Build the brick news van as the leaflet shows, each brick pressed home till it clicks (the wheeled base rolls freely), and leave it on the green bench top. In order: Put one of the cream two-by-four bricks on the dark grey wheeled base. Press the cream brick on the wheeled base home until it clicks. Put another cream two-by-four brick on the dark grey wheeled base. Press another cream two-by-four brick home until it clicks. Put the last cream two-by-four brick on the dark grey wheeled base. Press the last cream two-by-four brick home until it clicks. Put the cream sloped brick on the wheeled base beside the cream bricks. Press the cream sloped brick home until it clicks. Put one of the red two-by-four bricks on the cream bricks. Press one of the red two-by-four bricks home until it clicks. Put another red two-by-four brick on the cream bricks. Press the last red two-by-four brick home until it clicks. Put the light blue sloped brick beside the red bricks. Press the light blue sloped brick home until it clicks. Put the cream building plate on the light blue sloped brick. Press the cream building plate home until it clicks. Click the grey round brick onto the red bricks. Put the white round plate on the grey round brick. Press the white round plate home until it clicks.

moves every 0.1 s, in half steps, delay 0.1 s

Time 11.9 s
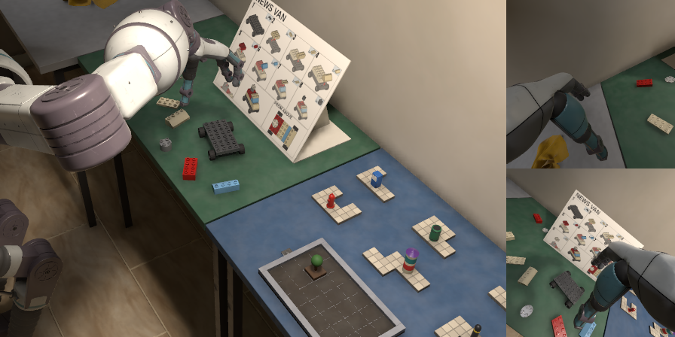C543 R476726563500600500575500566119t521486652i530630654m506630655e438650432 L411721706501600500425501434119t522514652i530370654m506370654e291722707

hold
Li499500500m500502500
Li497500500m500524498
Li495500500m500554482
Li494500499m502565454
Li495500499m503546449
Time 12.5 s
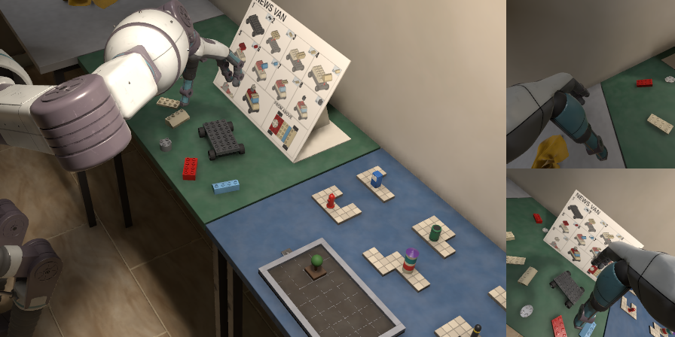C543 R476726563500600500575500566119t521486652i530630654m506630655e438650432 L411721706501600500425500434101t522514652i526371654m506414643e291722707

Li497498499m502519465
hold
Lm500502492
Li500501500m500500494
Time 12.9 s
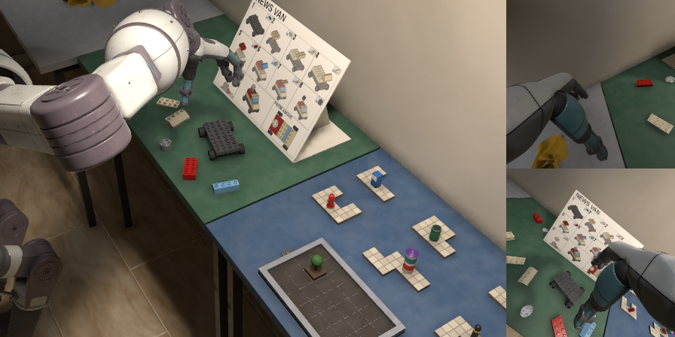C543 R476726563500600500575500566119t521486652i530630654m506630655e438650432 L411721706501600500425500434085t522514652i522371653m508445598e291722707

R499500492 L503504497t500497501i500505501
R497498482 L506512489t500493501i500508501
R492496465e472512467 L512522479500496500500t500490501i500509501
R490494448e447488460 L517532470500492500500t500490500i500507500
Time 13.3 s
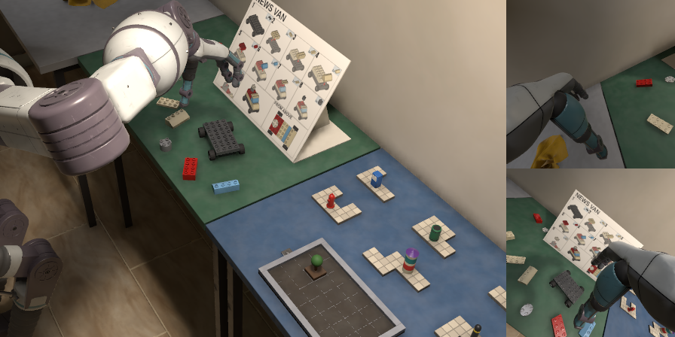C543 R475725560500600500575500566119t521486652i530630654m506630655e435652429 L412723705501600500425500434076t522508653i522378654m508445593e292723707

R488492439e426464458 L519538467500488500500t499495500i499506500
R487490433e417462456 L522542463500486500500t499495500i499504500
R484492428e414476454 L523546459502484501500t500496501i500505501
R486492425e411486451 L526552454502484501500t500499500i500501500
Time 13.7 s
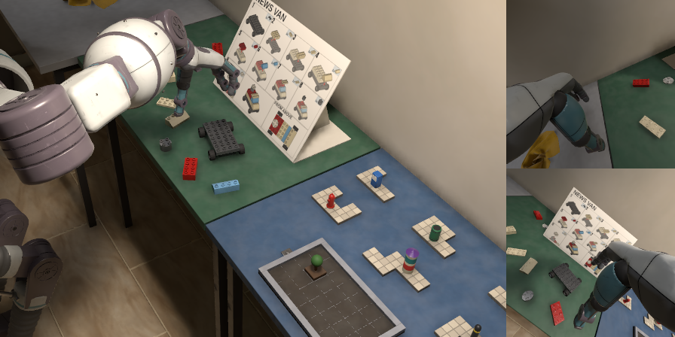C543 R472724546501600501575499566119t521486652i530630654m506630655e419646419 L416732697501600500432500427062t521499653i521387655m508445593e298727706

R486492415e398486451 L530556450502482501500t501500500i500501500
R482490404 L534566442500478500500t500496500i500505500m500500499
R480486391 L536572436500476500500t500500499i500499500m500501500
R476486383 L539578432502474501500t500499500i500498500e565530483
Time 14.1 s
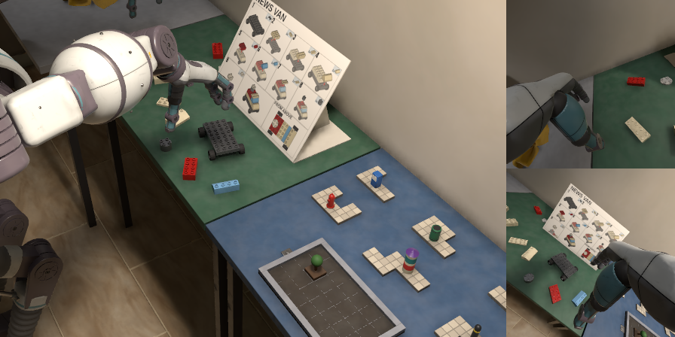C543 R468722527501600501575499566119t521486652i530630654m506630655e395645409 L423745686501600500444500417058t521497653i521390655m508445592e308735703

R476486380 L538576433502476501500m500500501e561508488
R477488379 L532570444502482501500e548510488
R479488386 L523556462e531520487
R482488398e405568465 L511540480e513520487
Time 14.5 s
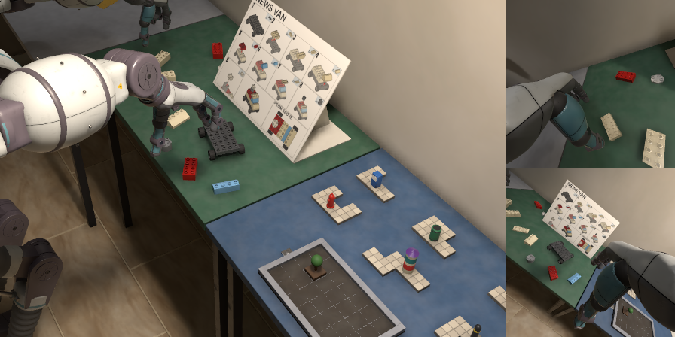C543 R464719505501600501575499566119t521486652i530630654m506630655e367651400 L429758675500600500454500411060t521497653i521387655m508446593e318738700

R485490419e436582464 L504524495500498500500e503512497
R491492444e464570474 L501512498
R495496468e484540487
R499498489e497514495 L502502501
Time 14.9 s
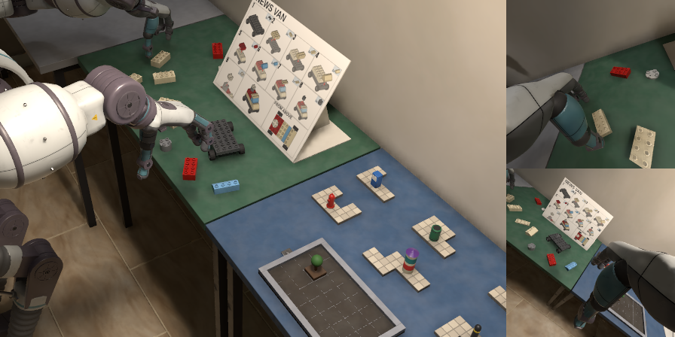C543 R461718490501600501575499566119t521486652i530630654m506630655e357666395 L430763673500600500455500411060t522497653i521387655m508446593e319740699

Re503500500
hold
hold
L501516496t500498500i500503500
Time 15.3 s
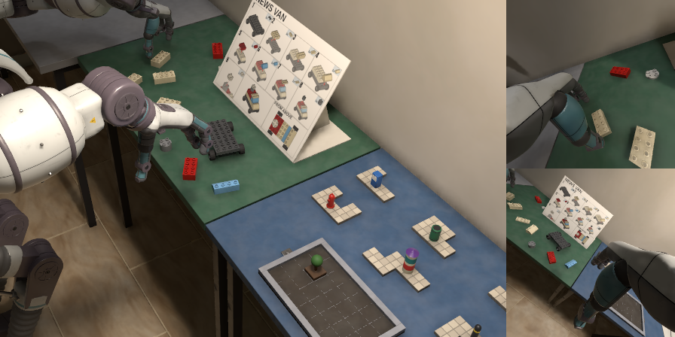C543 R461718489500600500575500566119t521486652i530630654m506630655e357666395 L430763674500600500455500411060t522497653i521387655m508446593e319740699

L502534494500502500500t500494500i500506500
L504548495t500491500i500509500
L503544500t500489500i500510500
L501534498t500490500i500511500
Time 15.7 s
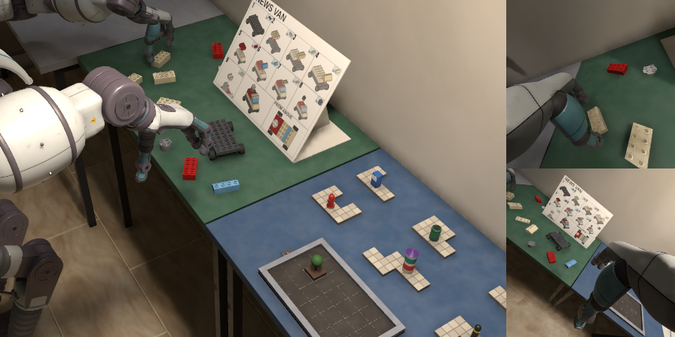C543 R461718489500600500575500566119t521486652i530630654m506630655e357666395 L430770673500600500454500411049t522490653i521395655m508446593e318744698

L500518500t500490500i500510500
L500506500t500492500i500505500
Lt500498500i501505500m500500499
Lt501486498i502516498m500500496
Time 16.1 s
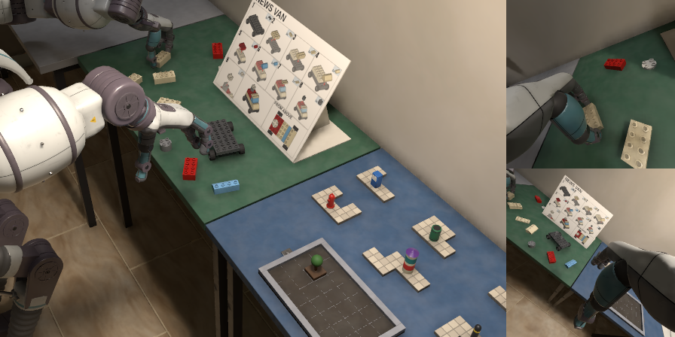C543 R461718489500600500575500566119t521486652i530630654m506630655e357666395 L430773673500600500454500411038t522483654i521402655m508446593e317745697

Lt502475496i504528495
Lt502472495i504530494m500500496
Lt502470494i504531493m500500496
L500500500t502473495i504528494m500500496
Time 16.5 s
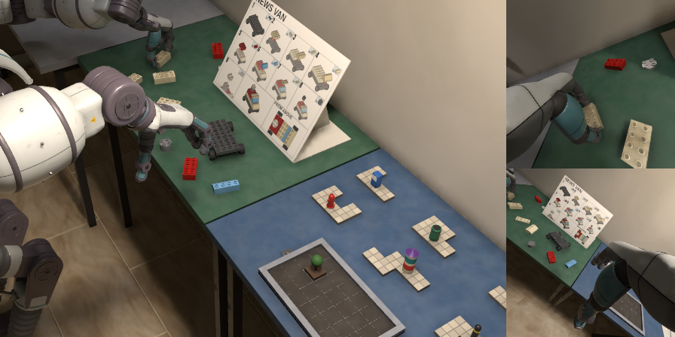C543 R461718489500600500575500566119t521486652i530630654m506630655e357666395 L430773673500600500454500411036t522482653i521404655m508445587e317745697

L500490500t502474496i504527495m500500496e500490503
L500476497t501476496i503525495m501500496e505486504
L507454485500502500500t501477496i503524495m501500496e520478503
L516442464500510500500t502479497i503523496m500500496e536476500
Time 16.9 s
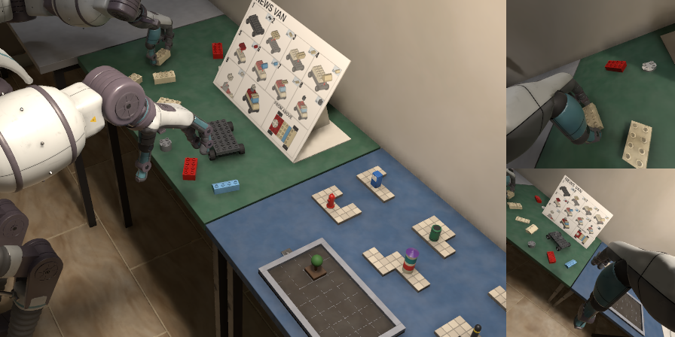C543 R461718489500600500575500566119t521486652i530630654m506630655e358665395 L431769672500600500454500411037t521482653i521404655m509445582e319743698

L533448434500530500500t501479497i503521497e544478497
L544466410499550502500t501480497m500499498e542486493
L549484398499564502500e537492492
L549488398498570499500m500499499e533492491
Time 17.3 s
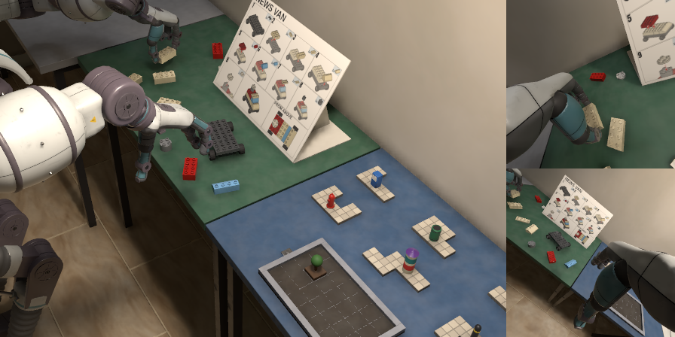C543 R461718489500600500575500566119t521486652i530630654m506630655e357665395 L440760653499600500425500433037t522482653i522404655m509444579e328739697

L547494397498572499500e532498489
L548492395498574499500t501481497i502520496e536498488
L548494395497574500500e540500486
L550492396497574500500e545498482
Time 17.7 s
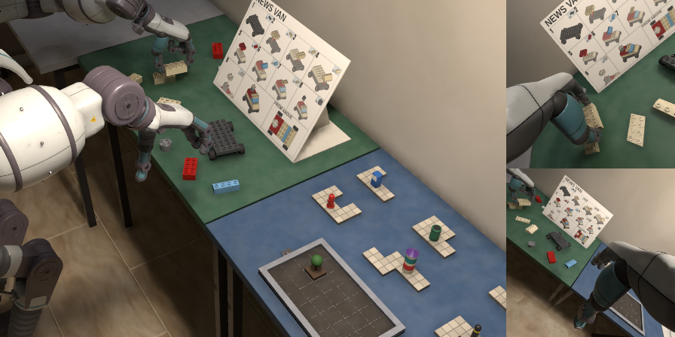C543 R461718489500600500575500566119t521486652i530630654m506630655e358665395 L448759634499600501404500473038t522483653i521405654m509444579e336738694

L550492396496574499500t501479497e552498477
L550492396497574497500t502477497i503520497e557496474
L549494398496574499500
L549492398497574500500
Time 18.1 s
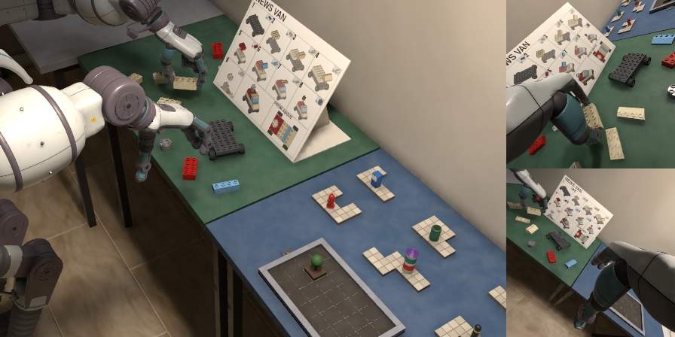C543 R461718489500600500575500566119t521486652i530630654m506630655e358665395 L457757613500600501403500524038t522483653i522405655m509444579e348737688

L548494395497574500500
L548494395498574499500
L550494396498574499500
L550492396497572500500
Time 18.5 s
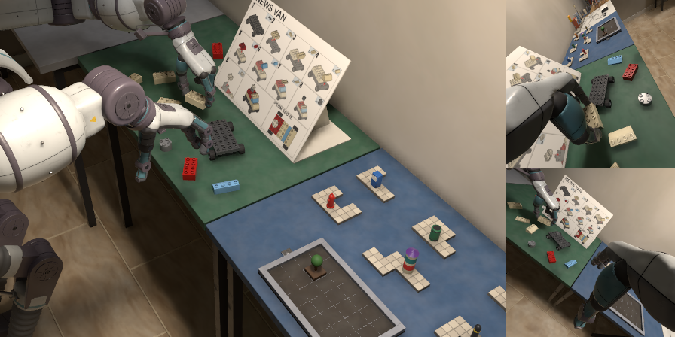C543 R461718489500600500575500566119t521486652i530630654m506630655e358665395 L467756592500600501428500569038t522482653i522405655m509444579e365735677

L550492394497570500500
L548492395497564500500e594482409
L544498404498546499500e579472420
L537502419500526500500e558456444
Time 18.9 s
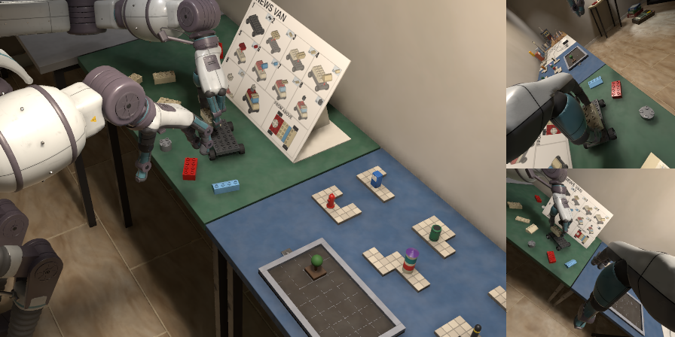C543 R461718489500600500575500566119t521486652i530630654m506630655e358665395 L478755569500600499466501594038t522482653i522405655m509444579e384732659

L523510449e533460472
L510514478e513472493
L503514497500500497500e499486507
L502508501e497484510
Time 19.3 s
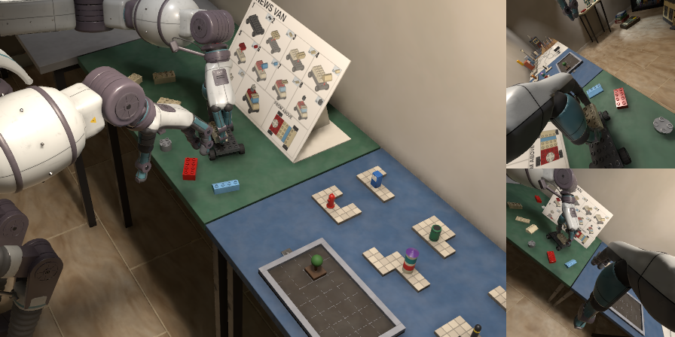C543 R461718489500600500575500566119t521486652i530630654m506630655e357665395 L480757564500600500468500595038t522482653i522405655m509444579e388725655

hold
hold
hold
hold
R500500500
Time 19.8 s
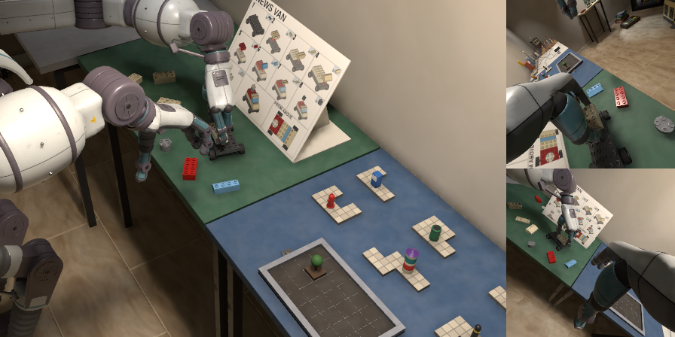C543 R461718489500600500575500566119t521486652i530630654m506630655e357666395 L480757564501600500468501595038t522482653i522405655m509444579e388724656

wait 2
L499510502499498502500
L497522503
L497528503
L499522502
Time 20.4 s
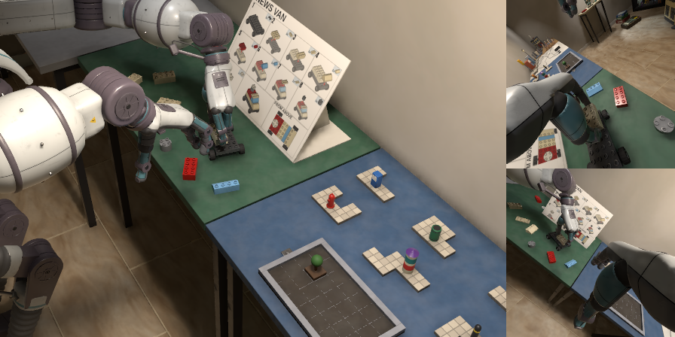C543 R461718489500600500575500566119t521486652i530630654m506630655e357666395 L480760564500600499467501595038t522482653i522405655m509444579e387726657

L500516500
L500510500
L500510500
L500510500
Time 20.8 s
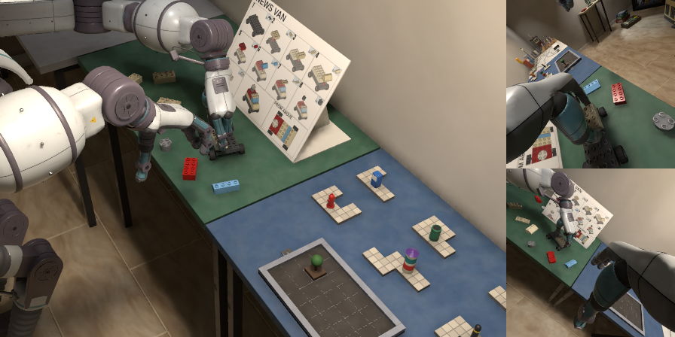C543 R461718489500600500575500566119t521486652i530630654m506630655e357666395 L480763564500600499467501595038t522482653i522405655m509444579e387728657

L500512500
L500512500t502479497
L500512500
hold
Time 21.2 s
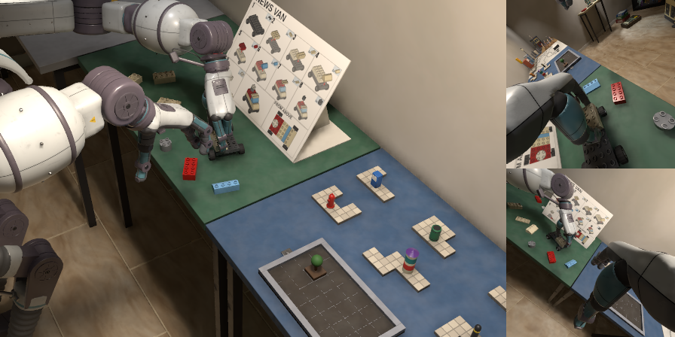C543 R460717489500600500575500566119t521486652i530630654m506630655e357666395 L480764564500600499467501595038t522482653i522405655m509444579e387729656

hold
hold
L500508500t501490499i501510499
L500504500t500501500i500500501
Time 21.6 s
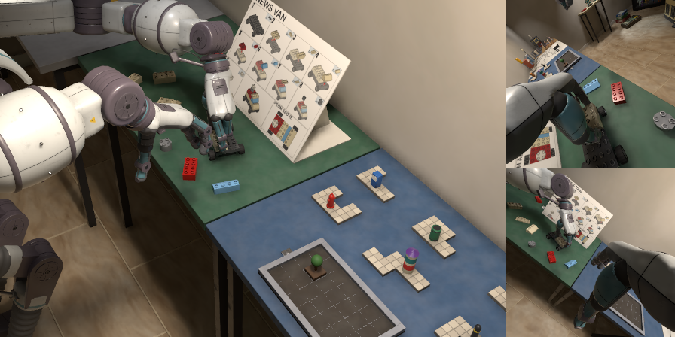C543 R460718489500600500575500566119t521486652i530630654m506630655e357666395 L480764564500600499467501595038t522482653i522405655m509444579e387729656

L500502500i500499500
L500500500
L500496500t500501500i500500499
L500488500i500499500
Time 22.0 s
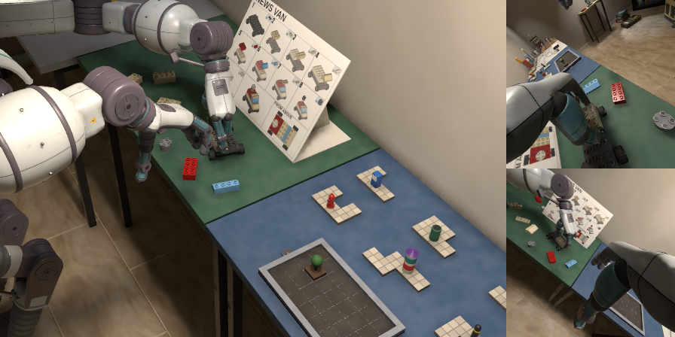C543 R461718489500600500575500566119t521486652i530630654m506630655e357666395 L480764564500600499467501595041t522484653i521402655m509444579e387728656

L500472500t500505500i500494500m500500501e503478503
L501460496t500508500i500490500m500501507e507466501
L508466473t500509500i500489500m500500507e518446491
L517484447t500509500i500490500m500500507e529434477
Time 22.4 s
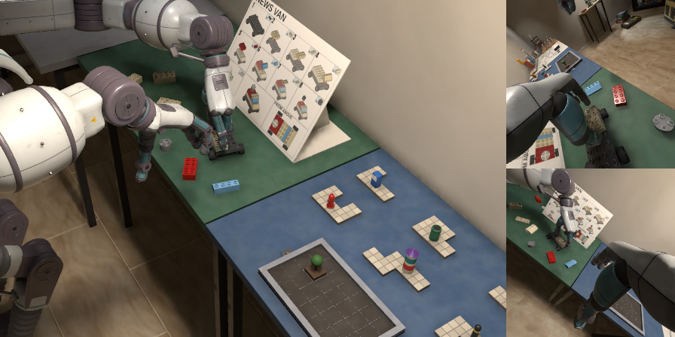C543 R461717489500600500575500566119t521486652i530630654m506630655e358665395 L480758562500600499467501595053t522492653i521393655m509445584e389722656

L521498435502500501500t500505500m500500507e535426466
L522508441m500501506e532434464
L516514461m500501504e521460473
L507518482e505492491
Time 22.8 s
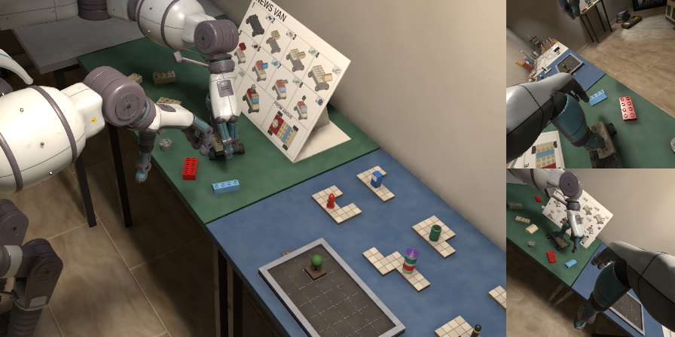C543 R461718489500600500575500566119t521486652i530630654m506630655e358665395 L484758551499600500468500595061t522497653i521387655m509445591e395709649

L502524494e500514497
L502528494
L502536491
L503540493498500499500
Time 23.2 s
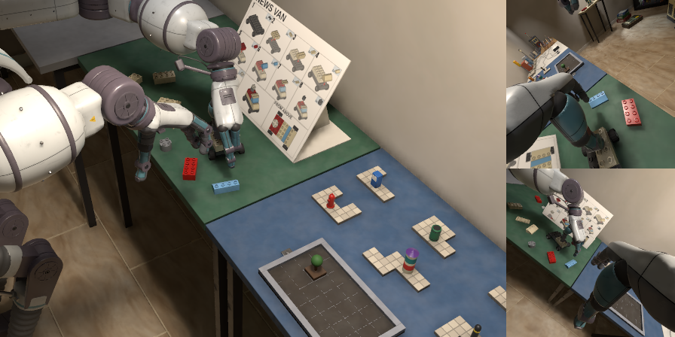C543 R460717489501600500575500566119t521486652i530630654m506630655e357665395 L484761549499600501467499594063t521500653i521387655m509446592e396710647

L504538495t501496501
Lt503494501
Lt503493501
Lt504492502
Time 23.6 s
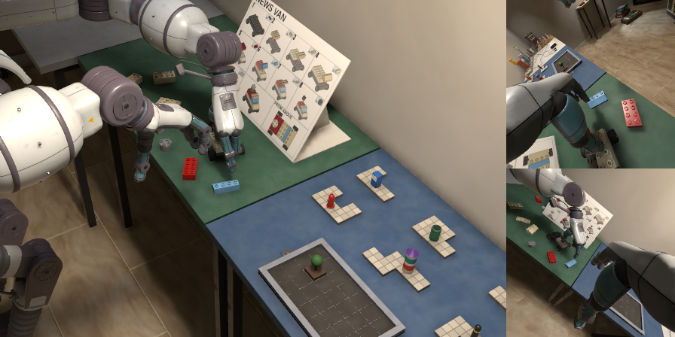C543 R460717489501600500575500566119t521486652i530630654m506630655e357665395 L485762548499600504467496594064t519501652i521387655m509446592e397709645

Lt504492502
L500532503490500497500t505491502
Lt505489502
L500526503t506488502
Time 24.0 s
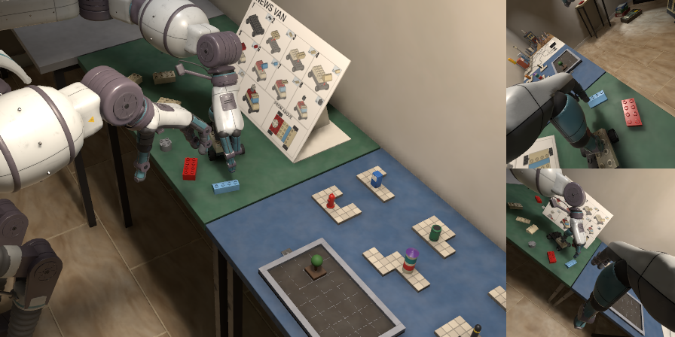C543 R460717489501600500575500566119t521486652i530630654m506630655e358665395 L485762548499600505467495594065t519502652i521387655m509446592e397709646

L499514507t506488502
L498502509t506488502
L496490512
L495478509t505495501e488500521
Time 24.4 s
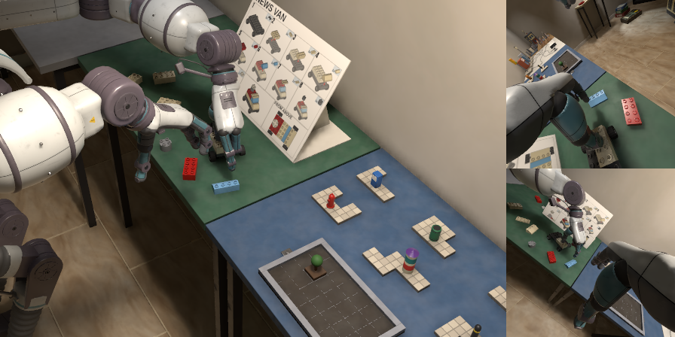C543 R461718489500600500575500566119t521486652i530630654m506630655e357665395 L485761549499600503467497594055t521492654i521387655m509446592e396709647

L495470509t504500500
L482468522t500505499
L461474548497504500500t497507499
L440484575499512502500t496507499e450504572
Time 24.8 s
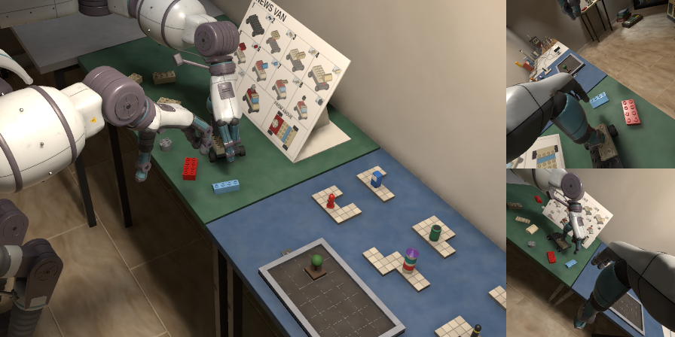C543 R461718489500600500575500566119t521486652i530630654m506630655e357666395 L481755554500600500468500595056t524493654i521387655m509446592e392708654

L425496594499522502500e438514581
L419504601499530502500e435520578
L417508603499534502500e434526573
L417508600500536503500e435524565
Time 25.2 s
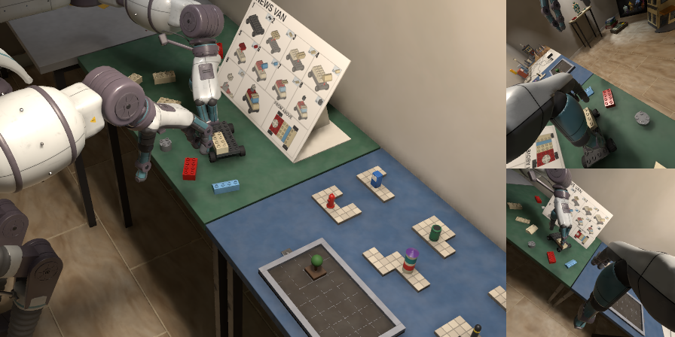C543 R461718489500600500575500566119t521486652i530630654m506630655e357665395 L467755572501600500483501599060t521497653i521387655m509446592e379711670

L416508602500536503500e437520560
L416506602500536503500e434516557
L416506602502536504500e432516553
L416508602502536504500e434512547
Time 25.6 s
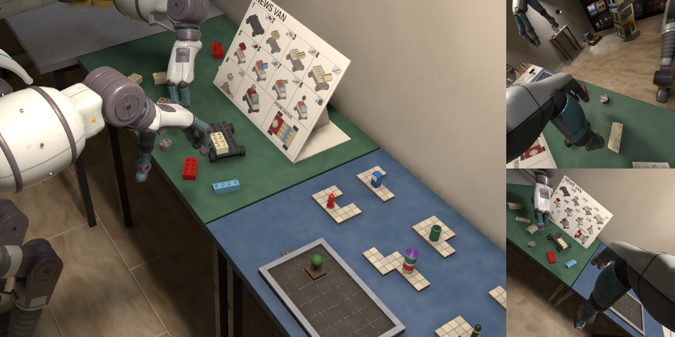C543 R461718489500600500575500566119t521486652i530630654m506630655e357666395 L448756595501600499511500599060t521497653i521387655m509446592e365715683

L417508603502536504500e432508546
L417506603499536504500e432504543
L417506603500536503500e432502540
L417506603502534504500e432500537
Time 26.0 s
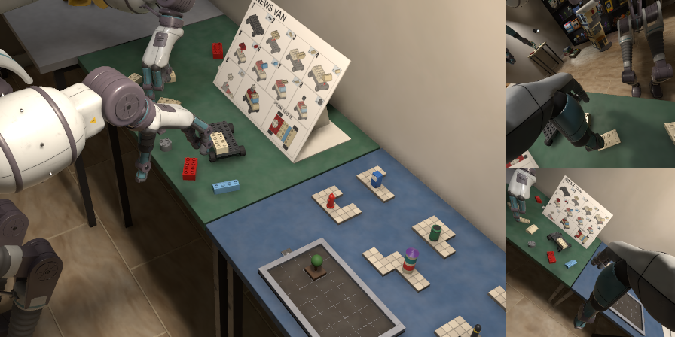C543 R461718489500600500575500566119t521486652i530630654m506630655e357666395 L434757613501600499532501595060t521497653i521387655m509446592e350717692

L416508602502534504500e431498535
L421510595502528504500e428500532
L431512586500520503500e428500529
L450518562
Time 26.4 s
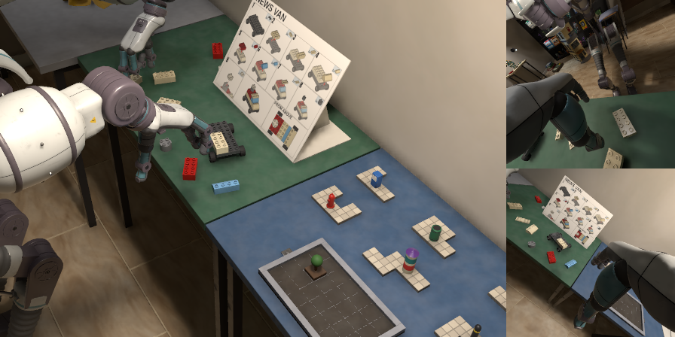C543 R461718489500600500575500566119t521486652i530630654m506630655e357666395 L417759632501600499551500586060t521497653i521387655m509446592e334717700

L471520536
L489518514503502503500
L497512503
L500506500
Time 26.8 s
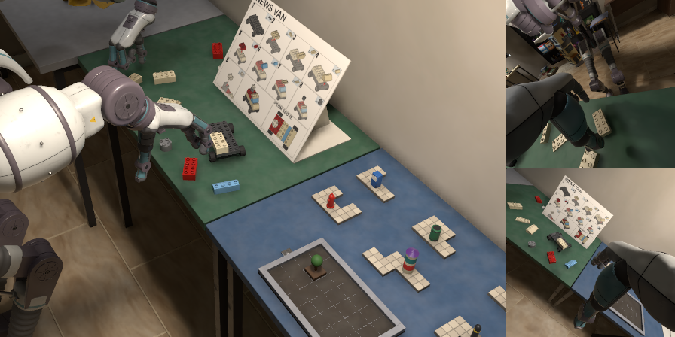C543 R461718489500600500575500566119t521486652i530630654m506630655e357665395 L412763639500600500553500585060t521497653i521387655m509446592e330719701

hold
hold
hold
L500502500t500499500
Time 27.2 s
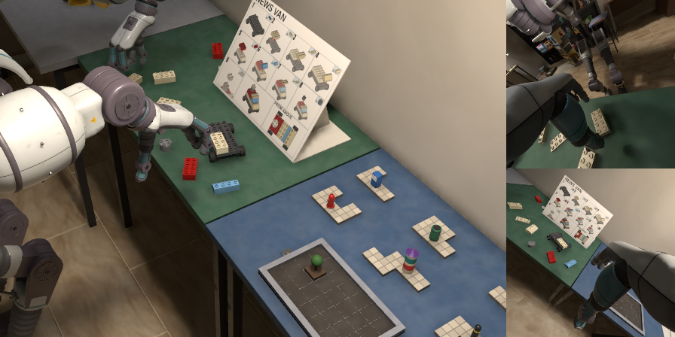C543 R461718489500600500575500566119t521486652i530630654m506630655e357665395 L412763639500600500553500585060t521497653i521387655m509446592e330719701

L497516503t500496500i500504500
L495532506500498500500t500493500i500507500
L495542506t500490500i500510500
L497540503498498499500t500489500i500510500
